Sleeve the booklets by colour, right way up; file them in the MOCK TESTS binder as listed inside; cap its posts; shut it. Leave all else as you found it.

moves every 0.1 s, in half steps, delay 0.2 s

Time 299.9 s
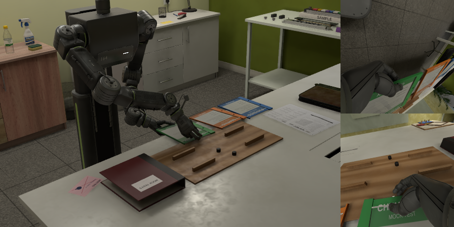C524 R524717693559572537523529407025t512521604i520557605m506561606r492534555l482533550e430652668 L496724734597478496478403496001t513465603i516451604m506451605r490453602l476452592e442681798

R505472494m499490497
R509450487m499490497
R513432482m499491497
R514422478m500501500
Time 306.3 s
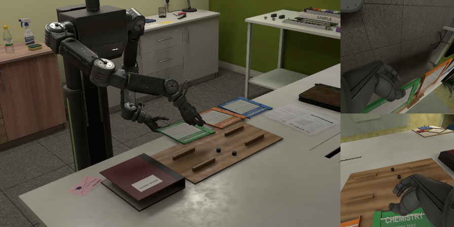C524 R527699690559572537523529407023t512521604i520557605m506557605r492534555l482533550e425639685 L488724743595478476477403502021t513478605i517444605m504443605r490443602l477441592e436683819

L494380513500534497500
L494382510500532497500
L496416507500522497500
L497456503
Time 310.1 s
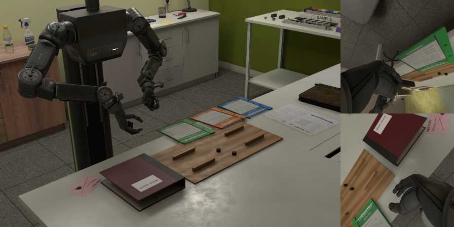C524 R459694671587538532484583446022t512522604i520557605m506557605r492534555l482533550e356640660 L478696732547486413535412533003t513465602i519450604m505450603r492466554l482467549e475662848

R379492472535528493500 L502496473499524523500
R380494473535528493500 L511496469503522518500
R382492471535528496500 L523496467508518512500
R382492471535528496500 L536498465515510505500
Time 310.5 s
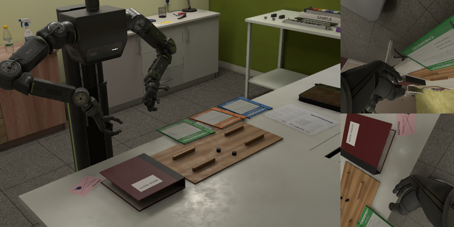C524 R438693665593529523479593468022t512522604i520557605m506557605r492534555l482533550e336632664 L477695727535489407551419528017t513476605i520446605m505446605r492466556l482467550e487659844

R382492471535528496500 L550498464520502499500
R403494477528524495500 L554498465525496493500
R442494487 L557498470526492488500
L559500472529488485500
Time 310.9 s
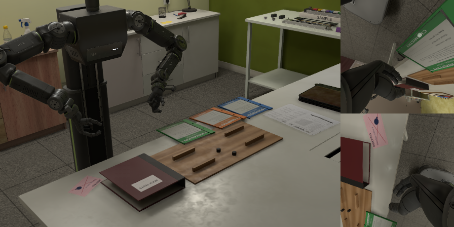C524 R417691659597523512478597493022t512522604i520557605m506557605r492534555l482533550e320620671 L484695721530498405555418518017t513476605i520446605m505446605r492466556l482467550e501653834

L563500473529486482500
L565500474533486481500
L566500476534484479500
L567500478534484479500
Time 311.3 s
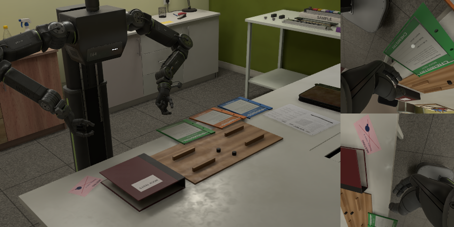C524 R412691658597521509479598498022t512522604i520557605m506557605r492534555l482533550e316616674 L495696715537512408546411507017t513476605i520445605m505446605r492466556l482467550e509650825

L562500480531484479500
L561500482531484479500
L558500482531486479500
L557500480530486481500
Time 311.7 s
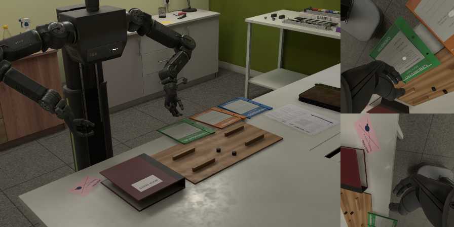C524 R412691658597521509479598498022t512522604i520557605m506557605r492534555l482533550e316616674 L507697711548524416534406492017t513476605i520446605m505446605r492466556l482467550e513649815

L557500480530484481500
L547500485524486484500
L528498492
hold
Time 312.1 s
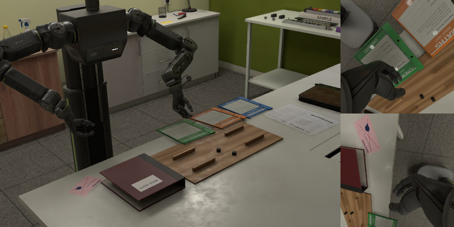C524 R412691658597521509479598498022t512522604i520557605m506557605r492534555l482533550e316616674 L518698708558533426524406477017t513476605i520446605m505446605r492466556l482467550e514650805

hold
hold
hold
R500500500
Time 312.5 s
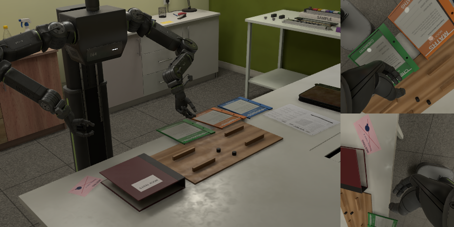C524 R412691658597521509479598498022t512522604i520557605m506557605r492534555l482533550e316616674 L520697707561534428522406474017t513476605i520446605m505446605r492466556l482467550e514650801

B500496500
B500488500
B500480500
B500472500
B500464500
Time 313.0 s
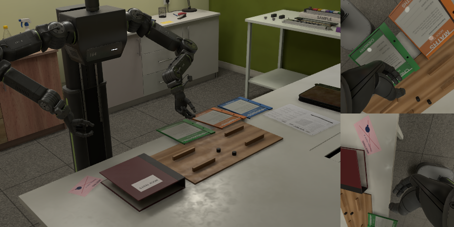C524 R411691657597521509479598498022t512522604i520557605m506557605r492534555l482533550e315616673 L519698706561534428523406474017t513476605i520446605m505446605r492466556l482467550e513650800

B501457501
B501451501
B500446501
B500442500
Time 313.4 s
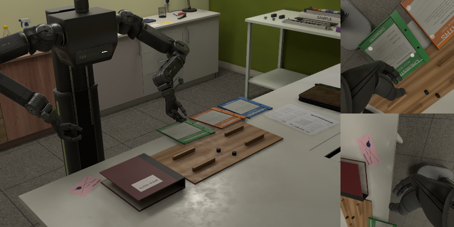C524 R399691647597521509479598498022t512522604i520557605m506557605r492534555l482533550e303616663 L507698696561534428522406474017t513476605i520446605m505446605r492466556l482467550e501650790

B501439500
B501436501
L500500500 B501435501
B500435500
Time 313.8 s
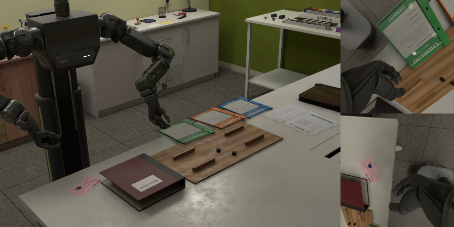C524 R380691630597521509479598498022t512522604i520557605m506557605r492534555l482533550e284616646 L488697680561534428522406474017t513476605i520446605m505446605r492466556l482467550e482650773

B500435500
B501437501
B501440501
B500444500
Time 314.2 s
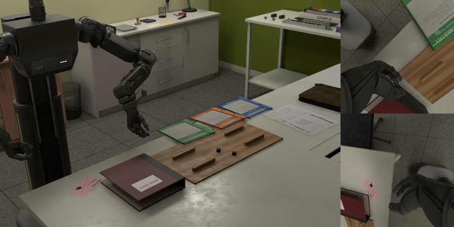C524 R359691611597521510479598498022t512522604i520557605m506557605r492534555l482533550e263616627 L467698661561534429522406474017t513476605i520446605m505446605r492466556l482467550e460650755

B500449500
B501455501
B501462501
B500469500
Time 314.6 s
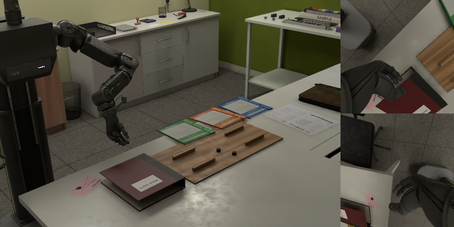C524 R340691594597521510479598498022t512522604i520557605m506557605r492534555l482533550e244616610 L448698644561534429522406474017t513476605i520446605m505446605r492466556l482467550e442650738

B500476500
B500484500
B500492500
hold
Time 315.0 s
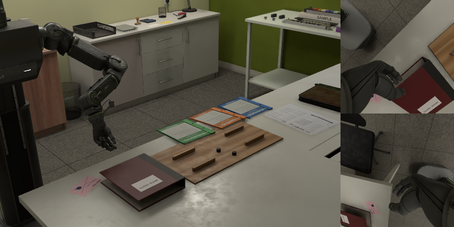C524 R329691584597521510479598498022t512522604i520557605m506557605r492534555l482533550e233616600 L436698634561534429522406474017t513476605i520446605m505446605r492466556l482467550e430650728

hold
hold
hold
hold
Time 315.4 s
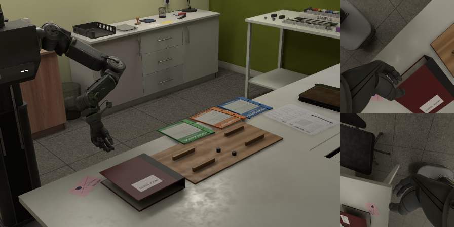C524 R328691584597521510479598498022t512522604i520557605m506557605r492534555l482533550e232616599 L436698634561534429522406474017t513476605i520446605m505446605r492466556l482467550e429650728

hold
hold
hold
L513534498
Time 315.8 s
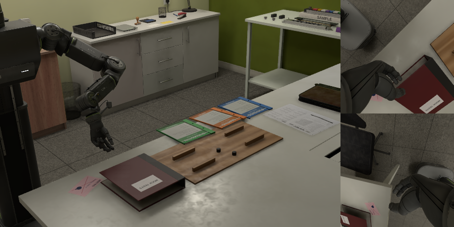C524 R328691584597521510479598498022t512522604i520557605m506557605r492534555l482533550e232616599 L436698634561534429522406474017t513476605i520446605m505446605r492466556l482467550e429650728

L524566494
L532582488
L534572485
L536548473
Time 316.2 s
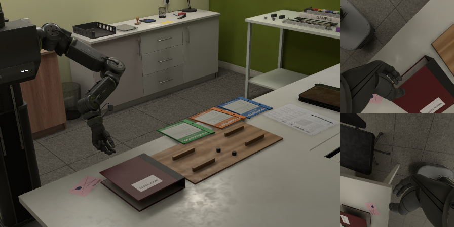C524 R328691584597521510479598498022t512522604i520557605m506557605r492534555l482533550e232616599 L438703633561534429523406474017t513476605i520446605m505446605r492466556l482467550e428652727

L539524468
L536502465496500502500
L531490471489498506500
L522478484478498513500
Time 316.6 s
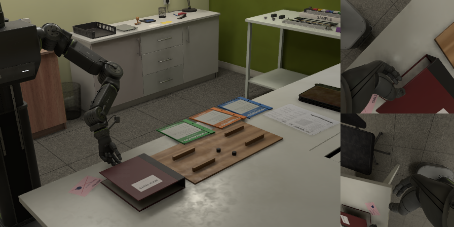C524 R328691584597521510479598498022t512522604i520557605m506557605r492534555l482533550e232616599 L444713629561534429522406474017t513476605i520446605m505446605r492466556l482467550e427655722

L514468496467498519500
L510460506462498523500
L511458509459498523500
L512460510459496526500
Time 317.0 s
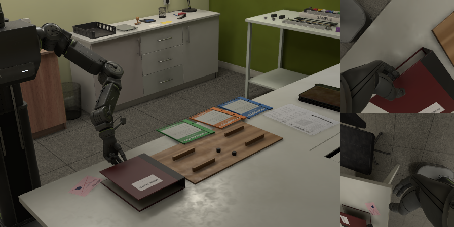C524 R328691584597521510479598498022t512522604i520557605m506557605r492534555l482533550e232616599 L448710624560530426529406485018t513476605i520445605m505445606r492466556l482467550e427653722

L514462512459496526500
L515462513461494524500m500501499
L515464516461494524500
L517466517461492524500
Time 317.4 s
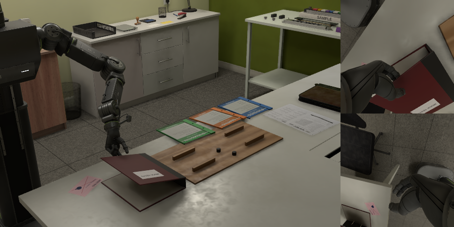C524 R328691584597521510479598498022t512522604i520557605m506557605r492534555l482533550e232616599 L451702626558519421545411512018t513476605i520445606m505445606r492466556l482467550e429650733

L518468519461492527500
L520470520461490527500
L523470523462490525500
L524472524462490525500m500501500
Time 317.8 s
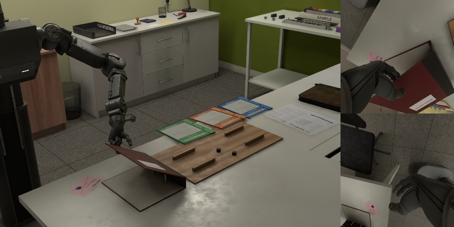C524 R328691584597521510479598498022t512522604i520557605m506557605r492534555l482533550e232616599 L453696628559511420555423531018t513476605i520445606m505445605r492466556l482467550e429649739

L524476524464490527500
L526478525465488528500
L526480525465488528500
L527482526465486528500
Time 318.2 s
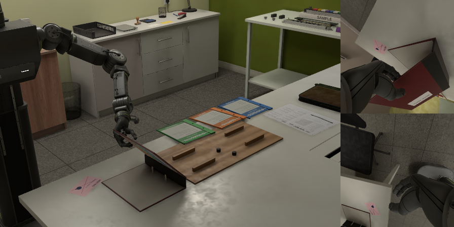C524 R328691584597521510479598498022t512522604i520557605m506557605r492534555l482533550e232616599 L458691632563502423564442551018t513476605i520445606m505445605r492466556l482467550e429646743

L527486526467486529500
L527488526468486531500
L529490528468486531500e500498503
L529492528467486532500
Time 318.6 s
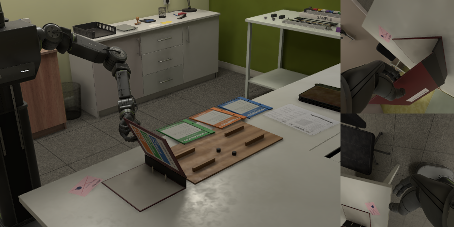C524 R328691584597521510479598498022t512522604i520557605m506557605r492534555l482533550e232616599 L463688636569499428568467566018t513476605i520445606m505445605r492466556l482467550e430644746

L532494528470486532500
L530498526470486532500
L529500528471484533500
L529504528471484533500
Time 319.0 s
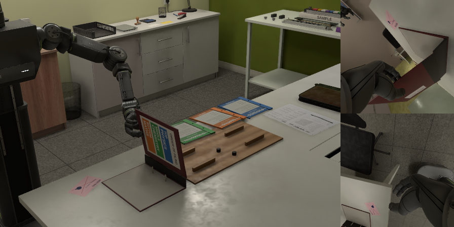C524 R328691584597521510479598498022t512522604i520557605m506557605r492534555l482533550e232616599 L468687641575500434565494575018t513476605i520445606m505446605r492466556l482467550e429643747

L529506528473484535500
L529510528473486535500
L527510526474486536500
L527512526474486536500
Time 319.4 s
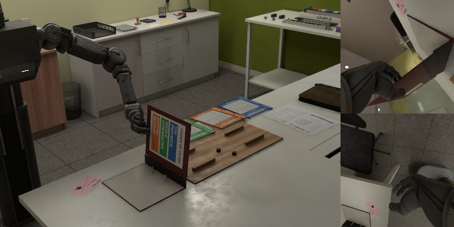C524 R328691584597521510479598498022t512522604i520557605m506557605r492534555l482533550e232616599 L474687646581505441557520580018t513476605i520445606m505446605r492466556l482467550e428646747

L526516525476486537500
L526518522474486539500
L526520522477488538500e497510492
L523522523477488538500t500499499m500499500e498508490
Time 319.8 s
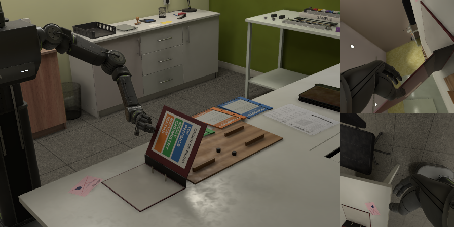C524 R328691584597521510479598498022t512522604i520557605m506557605r492534555l482533550e232616599 L479690651583515447543544579018t513476605i520445606m505446605r492466556l482467550e427648747

L521524521479488540500
L521528521479488540500
L520528520480490541500
L518530519480492541500
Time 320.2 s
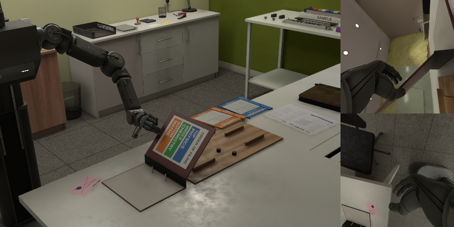C524 R328691584597521510479598498022t512522604i520557605m506557605r492534555l482533550e232616599 L484694654582528450524563574018t513476604i520445606m505445605r492466556l482467550e426650745

L518530516480492541500
L515532513480492541500
L512534513480492541500t499503500i500497500m500497500
L511534512482494542500
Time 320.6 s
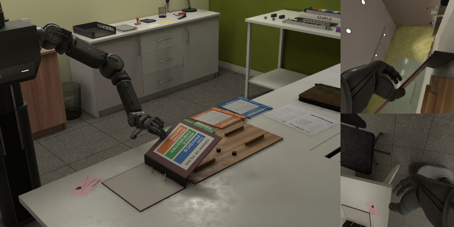C524 R328691584597521510479598498022t512522604i520557605m506557605r492534555l482533550e232616599 L487701657576542449502576566018t513476604i520445606m505445605r492466556l482467550e425652744

L509534511482496542500t499503500
L509534508482496542500
L506536505483496541500t500501500
L505536504483498541500
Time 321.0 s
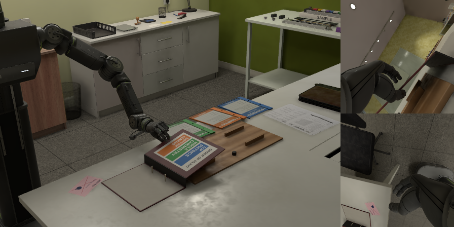C524 R328691584597521510479598498022t512522604i520557605m506557605r492534555l482533550e232616599 L489707659565554446480580556024t512479604i520443606m505442605r492466556l482467550e424654742

L503534505483498538500t500499500
L502522504488500526500
hold
hold
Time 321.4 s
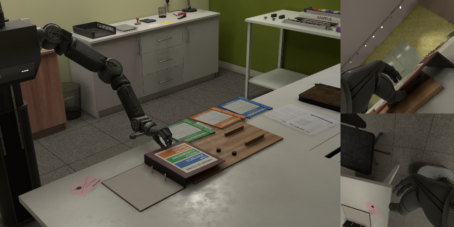C524 R328691584597521510479598498022t512522604i520557605m506557605r492534555l482533550e232616599 L490714660551562441459578547025t512480604i520442606m505442605r492466556l482467550e424656739

hold
hold
L487500515
L475500529
L462498544e499482550
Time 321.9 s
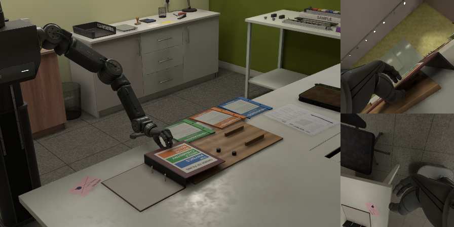C524 R328691584597521510479598498022t512522604i520557605m506557605r492534555l482533550e232616599 L490716660547564439454577545024t512479604i520442606m505442605r492466556l482467550e424656738

L458492548502500501500
L466466542509500508500
L478434528518500516500
L490404515527502524500
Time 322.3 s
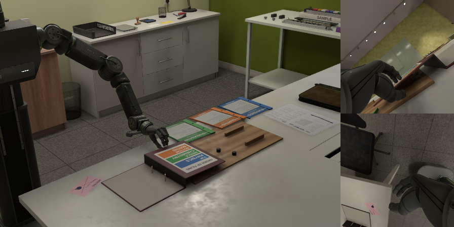C524 R328691584597521510479598498022t512522604i520557605m506557605r492534555l482533550e232616599 L485715666548564439454577545024t512479604i520442606m505442605r492466556l482467550e424653746

L493388505532504528500
L496384499532506528500
L494388498529506528500
L494418500521506521500
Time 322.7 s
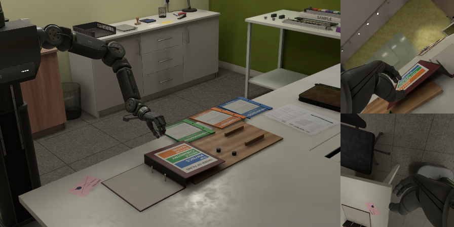C524 R328691584597521510479598498022t512522604i520557605m506557605r492534555l482533550e232616599 L482702670539577450445563555024t512479604i520442606m505442605r492466556l482467550e427638758

hold
L497486503
hold
hold
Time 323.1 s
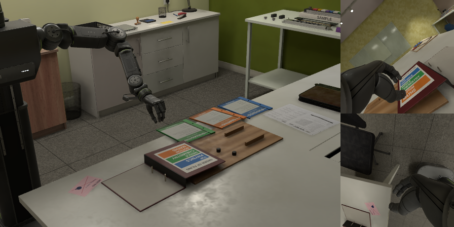C524 R328691584597521510479598498022t512522604i520557605m506557605r492534555l482533550e232616599 L481687670527588460440548564024t512479604i520442606m505442605r492466556l482467550e429624762

hold
Rt500497501i500503501m500501500
Rt500489502i500513502m500508501r500499508l500500501
Rt500478501i499521501m499519502r499502527l502498516 L499498502
Rt500473498i498526498m498526500r498529544l499514537
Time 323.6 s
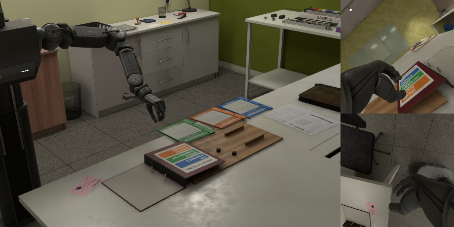C524 R328691584597521510479598498025t512520605i520559606m506558606r492534556l482533550e232616599 L481687670527588461440547565024t512479604i520442606m505442605r492466556l482467550e429623763

Rt500478497m498523499r498552537l494544536
Ri499511498m499515498r499547518l492553518
Ri499504499r499529502l496536501
Rr500513498l500516495
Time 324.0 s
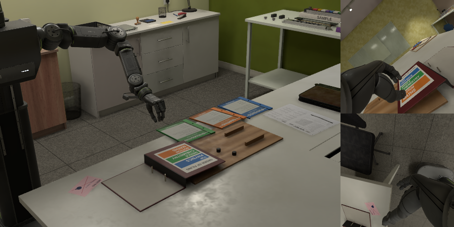C524 R328691584597521510479598498081t512492604i518587605m504585606r490570604l478560591e232616599 L481687670527588461440547565024t512479604i520442606m505442605r492466556l482467550e429623763

R500500503t500505501i500498500m500499499r500502499l501497501
R515498519503500487500t500511501i500493501m500493500r500493499l501490504
R534498537505498473500t500514501i500488501m500488500r500489500l500488503
R549498553507498461500t500512500i500487500m500487500r500489500l500488501
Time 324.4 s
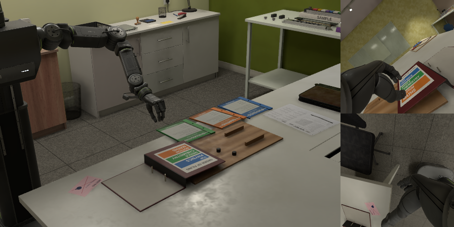C524 R329691584597521510479598498081t512493604i518587605m504588605r490587603l477579590e232616599 L481687670527588461440547565024t512479604i520442606m505442605r492466556l482467550e429623763

R556498557506500457500t500511500i500488500m500488500r500489500l500491499
R558500558506504457500t500512500i500489500m500488500r500489500
R557502560506508460500t500513500i500488500m500488500r500489500l499494499
R557502563507514461500t500511500i500488500m500488500r500488500l499496500
